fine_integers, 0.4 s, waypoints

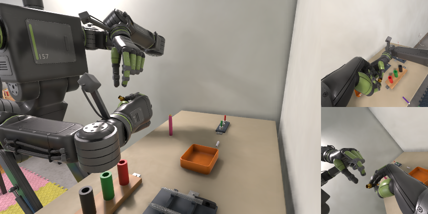R 466 -54 967, -80 59 -7, 58 80 16, 0, tips 1 44 121, 25 51 122, 5 61 127, -10 43 56, -22 42 51. L 453 -58 1024, 0 -30 -95, -92 38 -12, 17, tips 15 -25 124, 15 -69 125, 6 -44 74, -10 -40 66, -22 -39 60. Base. Camera 786 -435 1087, -47 84 -27, 88 48 -4
46639,-5438,96724,-3958,-16310,-6092,0,141,4371,12074,2476,5062,12238,536,6076,12704,-994,4290,5615,-2199,4213,5070,45334,-5786,102384,16215,-24606,3820,1668,1542,-2465,12393,1521,-6913,12529,639,-4352,7400,-1013,-4003,6594,-2157,-3876,5964,0,0,0

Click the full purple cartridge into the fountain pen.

46643,-5444,96737,-3961,-16307,-6096,0,1818,7505,10498,1975,3762,11638,436,3676,11404,-1024,4253,5576,-2164,4213,5059,44875,-6141,104515,16203,-24621,3797,1621,1539,-2477,12393,1492,-6839,12526,634,-4369,7419,-1022,-4023,6545,-2107,-3909,5884,-4,6,-2
